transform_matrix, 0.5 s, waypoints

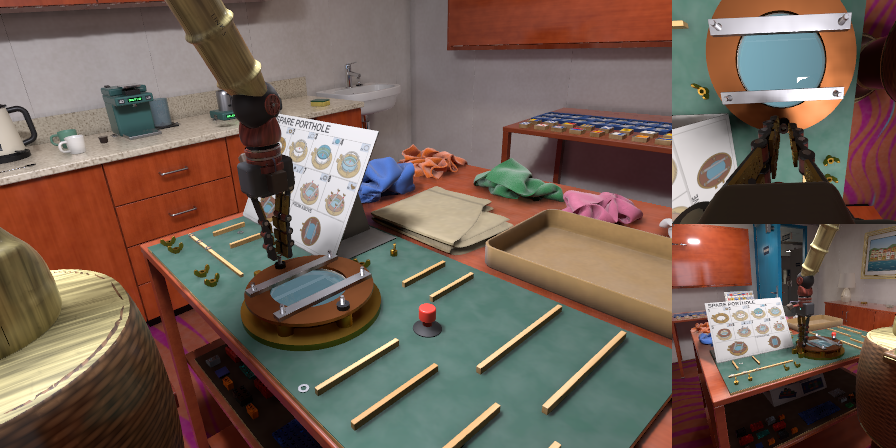R 481 138 98, 0 0 -100, -100 -1 0, 14. Base. Camera 109 -586 487, 53 75 -40, 79 -61 -8
matrix: 0.010 -1.000 0.004 0.481 -1.000 -0.010 0.002 0.138 -0.002 -0.004 -1.000 0.098; gripper: 0.014
base: 0.000 0.000 0.000

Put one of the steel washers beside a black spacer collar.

matrix: 0.010 -1.000 0.005 0.481 -1.000 -0.010 0.004 0.138 -0.004 -0.005 -1.000 0.084; gripper: 0.012
base: 0.001 0.000 -0.001
